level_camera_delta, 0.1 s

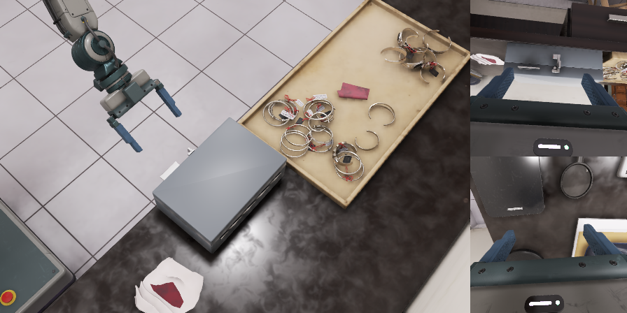R -471 858 -235, 0 100 0, 67 0 74, 110. L -164 924 565, 58 64 -50, 66 0 76, 110. Camera 1029, 1 88 47, 100 -1 0

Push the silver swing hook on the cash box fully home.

done
